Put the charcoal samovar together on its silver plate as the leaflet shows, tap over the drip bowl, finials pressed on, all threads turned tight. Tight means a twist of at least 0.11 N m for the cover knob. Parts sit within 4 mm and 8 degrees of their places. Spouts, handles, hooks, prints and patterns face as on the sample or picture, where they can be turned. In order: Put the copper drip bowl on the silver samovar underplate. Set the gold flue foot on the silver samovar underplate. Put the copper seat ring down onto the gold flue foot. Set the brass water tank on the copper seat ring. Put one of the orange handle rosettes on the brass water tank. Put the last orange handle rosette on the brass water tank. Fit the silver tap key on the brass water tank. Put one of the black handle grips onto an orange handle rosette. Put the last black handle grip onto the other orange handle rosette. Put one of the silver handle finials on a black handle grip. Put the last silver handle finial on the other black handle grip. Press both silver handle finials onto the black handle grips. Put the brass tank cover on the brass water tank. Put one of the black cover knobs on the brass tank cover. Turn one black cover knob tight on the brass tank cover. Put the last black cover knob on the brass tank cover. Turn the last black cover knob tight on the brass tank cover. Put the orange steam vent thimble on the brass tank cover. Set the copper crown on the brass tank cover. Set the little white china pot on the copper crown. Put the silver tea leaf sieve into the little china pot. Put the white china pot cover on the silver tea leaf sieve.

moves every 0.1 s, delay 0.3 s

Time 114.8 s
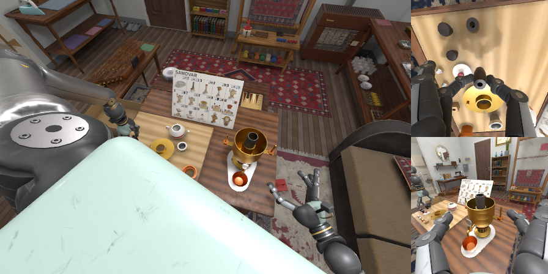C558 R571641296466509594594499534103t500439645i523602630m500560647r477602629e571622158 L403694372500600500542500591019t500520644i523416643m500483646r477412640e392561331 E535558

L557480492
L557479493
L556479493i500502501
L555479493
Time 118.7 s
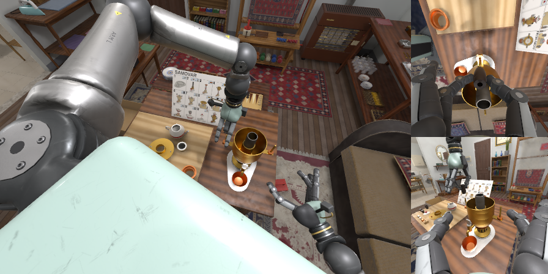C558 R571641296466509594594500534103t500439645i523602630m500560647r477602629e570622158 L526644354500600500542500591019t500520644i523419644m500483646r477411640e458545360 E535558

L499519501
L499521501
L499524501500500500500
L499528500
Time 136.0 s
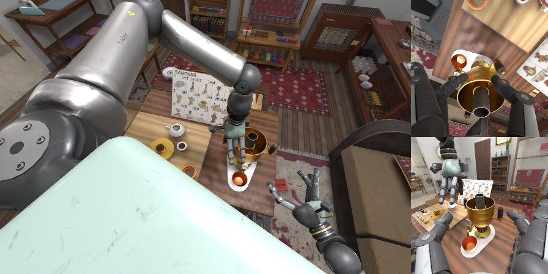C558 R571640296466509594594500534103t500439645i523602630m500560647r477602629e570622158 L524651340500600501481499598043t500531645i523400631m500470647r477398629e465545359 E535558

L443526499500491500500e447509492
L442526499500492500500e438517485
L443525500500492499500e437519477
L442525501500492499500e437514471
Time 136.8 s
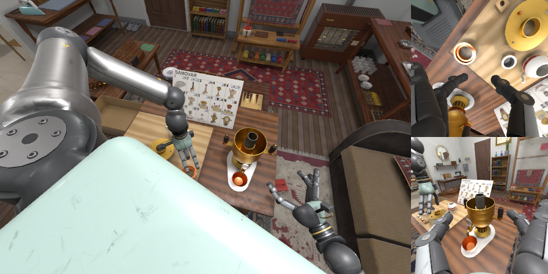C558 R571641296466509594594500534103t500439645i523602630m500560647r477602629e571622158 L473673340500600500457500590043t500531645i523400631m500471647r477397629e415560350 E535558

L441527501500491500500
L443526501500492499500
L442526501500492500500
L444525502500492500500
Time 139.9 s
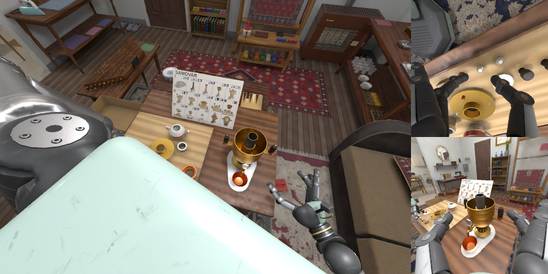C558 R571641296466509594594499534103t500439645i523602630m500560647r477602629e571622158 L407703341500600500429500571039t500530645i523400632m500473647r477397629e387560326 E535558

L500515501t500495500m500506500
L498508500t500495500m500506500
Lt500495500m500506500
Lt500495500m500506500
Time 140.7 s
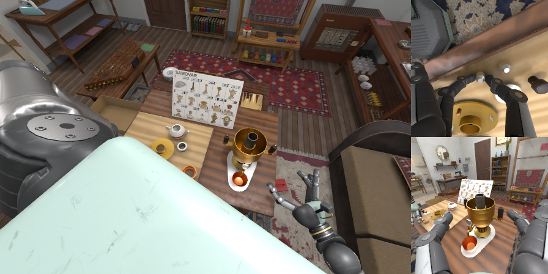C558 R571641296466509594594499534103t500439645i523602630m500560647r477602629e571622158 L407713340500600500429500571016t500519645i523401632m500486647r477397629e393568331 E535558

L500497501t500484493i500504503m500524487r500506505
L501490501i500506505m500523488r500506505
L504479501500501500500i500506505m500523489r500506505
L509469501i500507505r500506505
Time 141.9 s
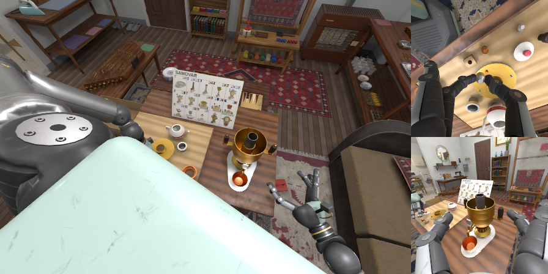C558 R571641296466509594594500534103t500439645i523602630m500560647r477602629e571622158 L432689341500600500439499579011t500517644i523415643m500488646r477412641e387559327 E535558

L555481501500509500500
L555481501500509500500
L556480501499508500500
L556480500499508501500e548501531
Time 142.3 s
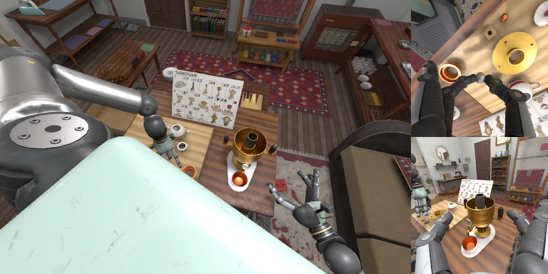C558 R571641296466509594594499534103t500439645i523602630m500560647r477602629e571622158 L458679341500600500449500586011t500517644i523415642m500488646r477413641e396563336 E535558

L556480501500508501500e553496530
L556480502500508500500e554496524
L556480500500508500500e556486522
L557479500500508500500e562474520
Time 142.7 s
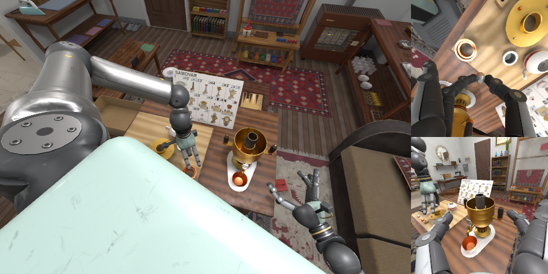C558 R571641296466509594594500534103t500439645i523602630m500560647r477602629e571622158 L483669340500600500461500592011t500517644i523415642m500488646r477413641e414567348 E535558

L556479501500508500500e564468514
L557479501500509500500e560470508
Re502499499 L557479501499509500500e559470502
L556479501499508500500e555475497
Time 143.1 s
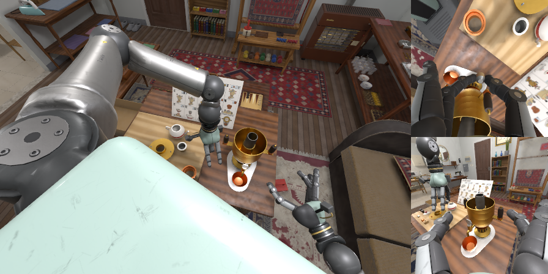C558 R571641296466509594594500534103t500439645i523602630m500560647r477602629e571622158 L508659340500600500473500596011t500517644i523414642m500488646r477413641e440562358 E535558

L556479501500508500500e553475493
L555479500500509499500e552471488
L556478501501509499500e551473484
L556479501501508500500e550478480
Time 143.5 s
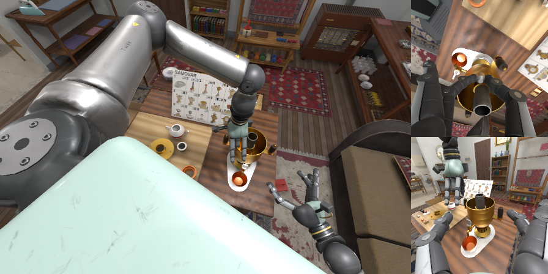C558 R571641296466509594594500534103t500439645i523602630m500560647r477602629e570622158 L533649340499600500485500599011t500517644i523414642m500488646r477413642e465551360 E535558

L555482500500508500500e550478475
L554487500500508499500e548481472
L544501501500506499500
L535514501500505499500
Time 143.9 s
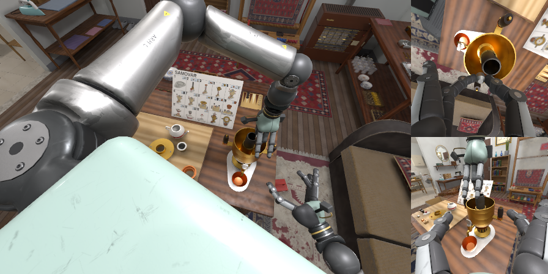C558 R571641296466509594594500534103t500439645i523602630m500560647r477602629e570622158 L559640340499600500498500600011t500517644i523414642m500488646r477413642e488542353 E535558

L521526501501504499500
L511531500
L504527500
L500517500
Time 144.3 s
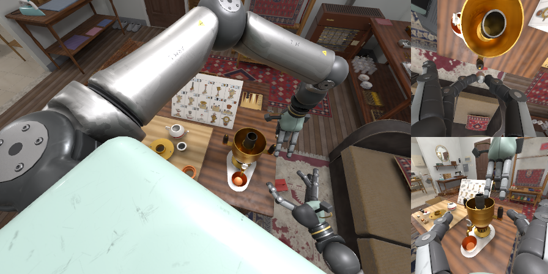C558 R570641296466509594594500534103t500439645i523602630m500560647r477602629e570622158 L577642340500600500508500600011t500517644i523414642m500488646r477413642e507541342 E535558

L499509500500500500500
hold
hold
hold
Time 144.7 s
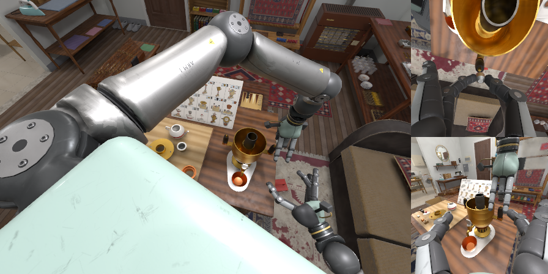C558 R570641296466509594594500534103t500439645i523602630m500560647r477602629e570622158 L579652340500600500508500600011t500517644i523414642m500488646r477413642e511548339 E535558

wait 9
L497499500
hold
hold
hold
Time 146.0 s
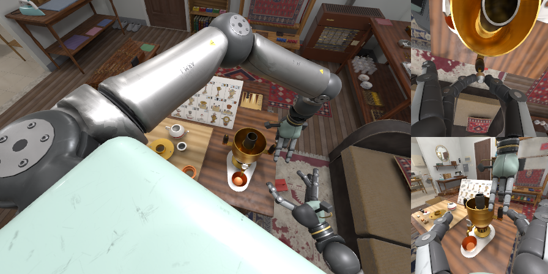C558 R570641296466509594594500534103t500439645i523602630m500560647r477602629e570622158 L579652340500600500508500600011t500517644i523414642m500488646r477413642e512549339 E535558

L499506499
L498511499
L498514499
L498514500
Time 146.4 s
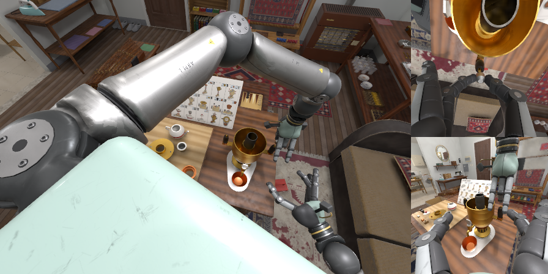C558 R570641296466509594594500534103t500439645i523602630m500560647r477602629e570622158 L579652340500600500508500600011t500517644i523414642m500488646r477413642e511548339 E535558

L499511499
L500508498
hold
hold
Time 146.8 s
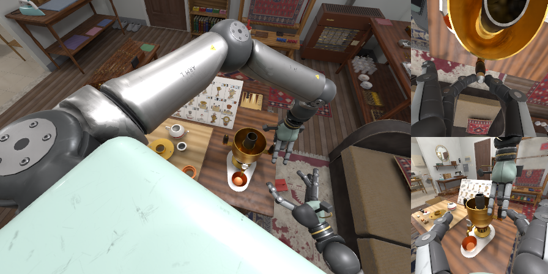C558 R570641296466509594594500534103t500439645i523602630m500560647r477602629e570622158 L578657340500600500508500600011t500517644i523414642m500488646r477413642e512552339 E535558

hold
L499501500t500488495i500498499m500517493
Lt500496499i500499500m500506498
L499502500t500501500m500500499
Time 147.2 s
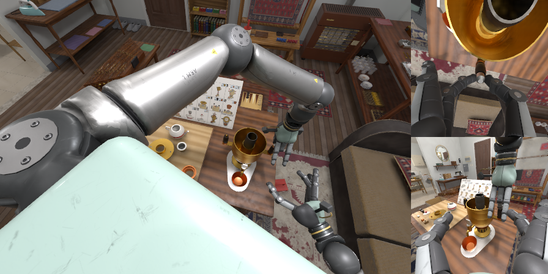C558 R570641296466509594594500534103t500439645i523602630m500560647r477602629e570622158 L579659339500600500509500600011t500517644i523414642m500488646r477413642e512553339 E535558

Lm500500499
Lt500501500m500500499
L499499500t500501500
L499493500t500503500i500498499m500497500r500499499
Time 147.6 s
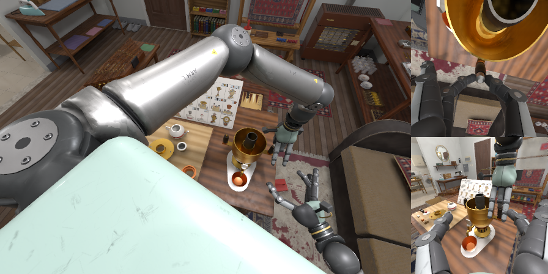C558 R570641296466509594594500534103t500439645i523602630m500560647r477602629e570622158 L579659340500600500508500600014t500518645i523413642m500487647r477413642e512553338 E535558

L498485500t500508500i500493495m500491500r500494496
L494472500500501500500t500511500i500494496m500487500r500491494
L488461500500502500500t500511500i500490492m500487500r500488491
L478462500500504500500t500507500i500489491r500490492
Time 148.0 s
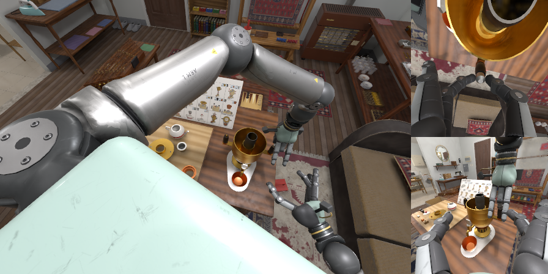C558 R570641296466509594594500534103t500439645i523602630m500560647r477602629e570622158 L579658339500600500509500600017t500520645i523414642m500485646r477413642e512553339 E535558

L466470500499506500500t500503500i500492494r500493494
L454484501499508500500i500493495
L444499501500510501500
L442512500500511500500r500498498
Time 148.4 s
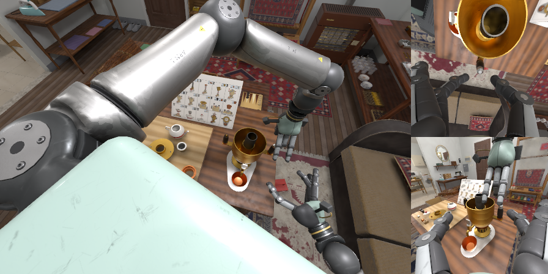C558 R570641296466509594594500534103t500439645i523602630m500560647r477602629e570622158 L574643340500600501512499599041t500531645i523404635m500472646r477402634e505542344 E535558

L441520501499511500500i500499499
L442523501499511501500r500497497
L442523501499511501500i500498498e456501511
L442523500499511500500e455501508
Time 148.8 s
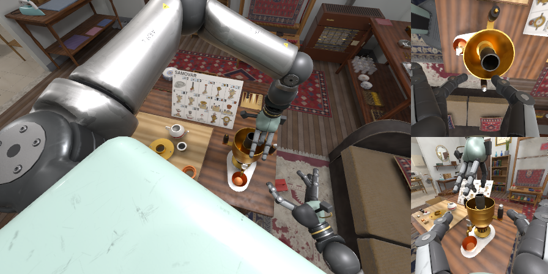C558 R570641296466509594594500534103t500439645i523602630m500560647r477602629e570622158 L552641340500600501526499597044t500532645i523399630m500470646r477400631e486538354 E535558

L442523500500511500500e453503506
L441524501500511500500e448510504
L443523501500510500500e443516501
L444523501500510500500e441522496
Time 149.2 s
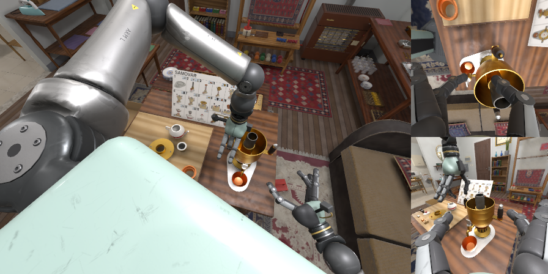C558 R571641296466509594594500534103t500439645i523602630m500560647r477602629e570622158 L527650341500600500542500591044t500532645i523399631m500470646r477400631e466541359 E535558

L444523502500511500500e440520491
L443523502500511500500e436519484
L443523501500511500500e438515479
L444523501500511500500e440511474
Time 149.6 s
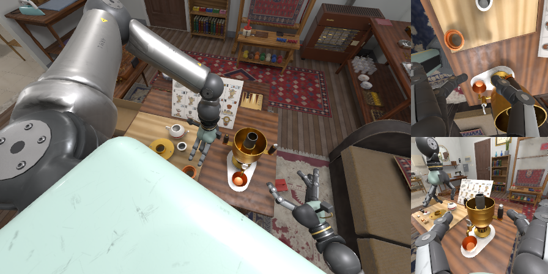C558 R571641296466509594594500534103t500439645i523602630m500560647r477602629e571622158 L501660341500600500556500583044t500532645i523399631m500470646r477400631e441550359 E535558

L442524502500511500500e440509468
L442524502500511499500e446504464
L443524502500511499500e452502462
L444523502500511500500
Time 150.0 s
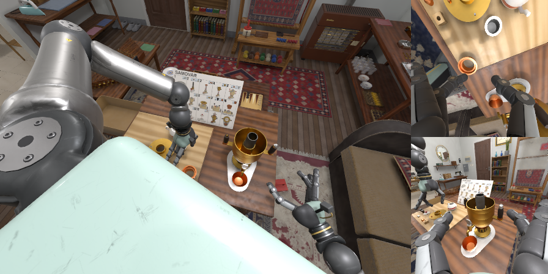C558 R571641296466509594594500534103t500439645i523602630m500560647r477602629e571622158 L476670342500600500570500572044t500532645i523399631m500470646r477400631e415558350 E535558

L443524503500511500500
L443524503501511500500
L443524503501511500500
L443524503500511500500
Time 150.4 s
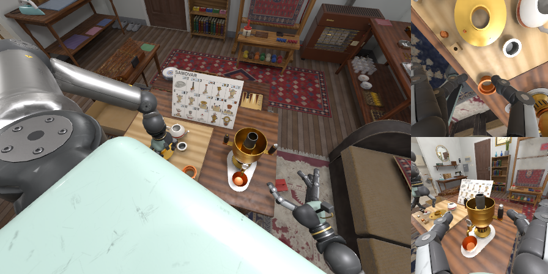C558 R571641296466509594594499534103t500439645i523602630m500560647r477602629e571622158 L451679342500600500580500560044t500532645i523399631m500470646r477400631e395560335 E535558

L443524503500511500500
L443523503500511500500
L445522503500511500500
L454519503501509500500e496496497
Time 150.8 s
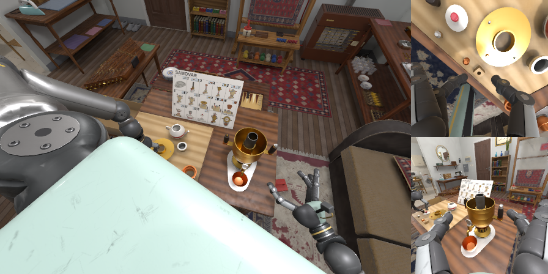C558 R571641296466509594594499534103t500439645i523602630m500560647r477602629e571622158 L426689343500600500589500545044t500532645i523399631m500470646r477400631e386558325 E535558

L463516502501507500500e498497499
L474512501500505500500e499498498
L486508502500503500500
L494504501
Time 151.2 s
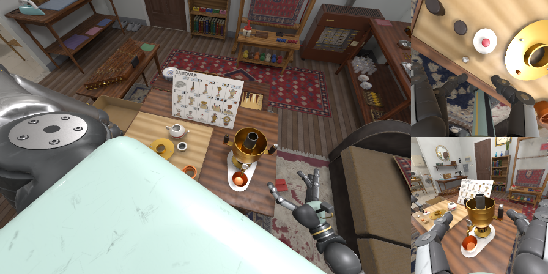C558 R571641296466509594594499534103t500439645i523602630m500560647r477602629e571622158 L402698344500600500595500531044t500532645i523399631m500470646r477400631e384557323 E535558

L498502500
hold
hold
hold
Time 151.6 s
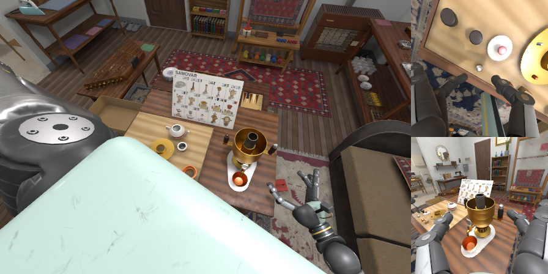C558 R571641296466509594594499534103t500439645i523602630m500560647r477602629e571622158 L395701344500600500597500525044t500532645i523399631m500470646r477400631e385558323 E535558

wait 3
L500503501
L501504502
L501504502
hold
hold
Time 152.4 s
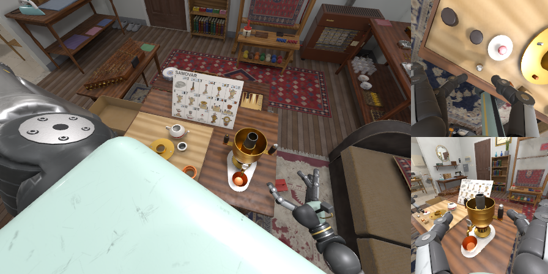C558 R571641296466509594594499534103t500439645i523602630m500560647r477602629e571622158 L394701344500600500597500526044t500532645i523399631m500470646r477400631e385558323 E535558

L500502501
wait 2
L499508501t500497500i500498498m500503500r500498498
L499514501t500495500m500504500
L499521501m500504500
L499525502t500495500m500504500r500497497
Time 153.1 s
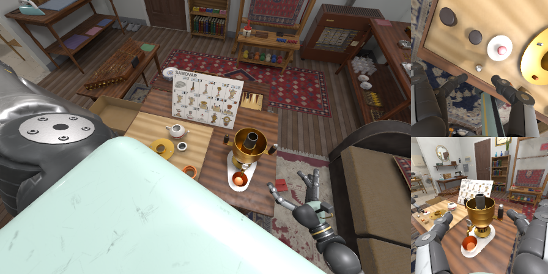C558 R571641296466509594594499534103t500439645i523602630m500560647r477602629e571622158 L395701344500600500597500526044t500532645i523399631m500470646r477400631e385558324 E535558

L498522501t500495500m500504500e505511503
L499515501t500495500m500504500e501506500
L499507501t500495500m500504500
Lt500495500m500504500
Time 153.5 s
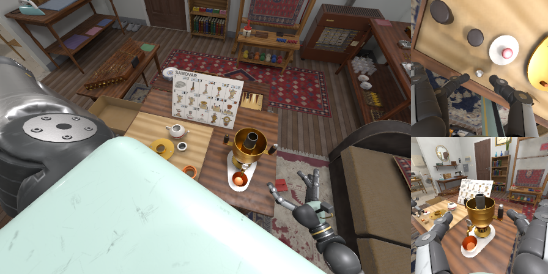C558 R571641296466509594594499534103t500439645i523602630m500560647r477602629e571622158 L395709344500600500597500526035t500527645i523400631m500474646r477401632e390564329 E535558

Lt500495500m500504500
Lt500495500m500504500
Lt500495500m500504500
Lt500495500m500504500
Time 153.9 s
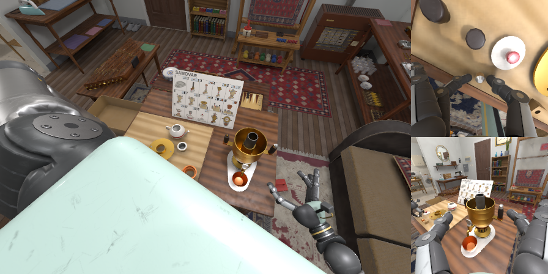C558 R571641296466509594594499534103t500439645i523602630m500560647r477602629e571622158 L394712344500600500597500526025t500522645i523400631m500479646r477401632e391567330 E535558

Lt500495500m500504500
Lt500498499m500503499
Rm500498500 L499501501t500493497i500500499m500512495r500499499
R500502503500499495500t500504499m500495500 L500497501t500487494i500503502m500521491r500502502
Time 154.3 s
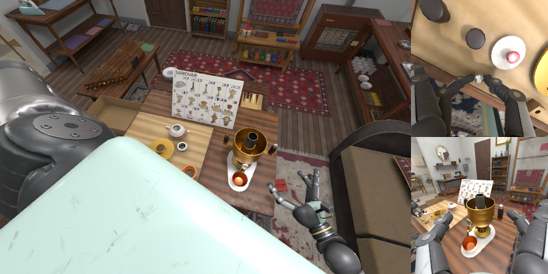C558 R571641296466509594594499534103t500439645i523602630m500560647r477602629e571622158 L394712344500600500597500526015t500516645i523400631m500483646r477401632e391567329 E535558

R501502506500498489500m500495500 L502490501t500485493i500506505m500523489r500505504
R502501509500497479500m500495500 L508482501500498500500i500505504r500506504
R502501512500496470500t500503500m500495500 L517476502500496500500i500504503r500506504
R502502515499493463500m500495500 L534476504499494500500r500506504
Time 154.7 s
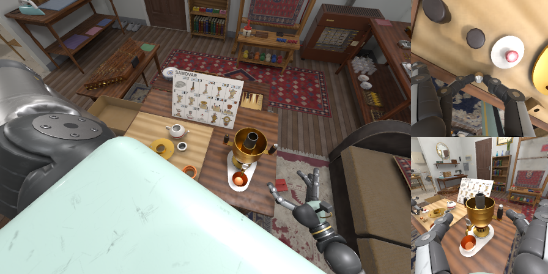C558 R571641296466510593594494535099t500441645i523602630m500557647r477602629e572622158 L395711344500600500597500526012t500515644i523404635m500485646r477403634e390566329 E535558

R503502517499490459500t500503500m500495500 L548479505499491500500i500503502r500507504
R504502519499487457500t500504500m500495500 L557479506500489500500r500507504
R504503518499485458500t500504500m500495500 L559479506500489500500r500506503
R503502517499483460500t500504500m500495500 L559479506499489500500i500501501r500506503
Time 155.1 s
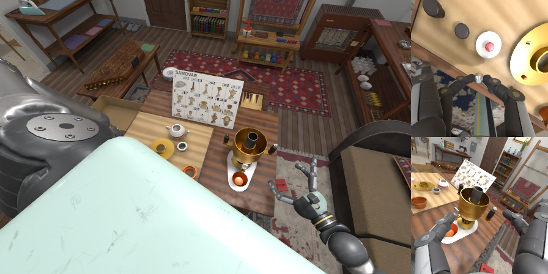C558 R572641301467527590577453542090t500443645i523602630m500551646r477602629e580622162 L406700345500600500594500533012t500514644i523409639m500485646r477410639e386559326 E535558

R502502517498481460500t500504500m500495500 L560478506499489500500
R502503517497479462500t500504500m500495500 L557479506499489500500r500505502
R502502518497477463500t500504500m500495500 L558479506499489500500
R502502518497475465500t500504500m500495500 L559479506499489500500
